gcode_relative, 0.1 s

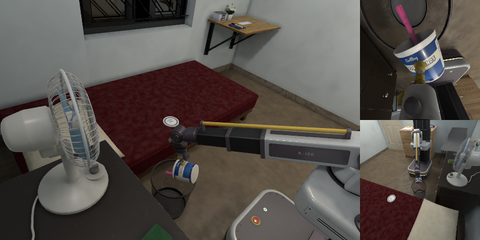R 614 225 116, -25 -10 -96, 14 -99 7, 0. Camera 168 816 975, 52 -59 -62, -67 -73 14

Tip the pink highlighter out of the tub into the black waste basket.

G91 G1 X2.1 Y0.1 Z-1.0 A-0.3 B0.7 C0.2 S0.0
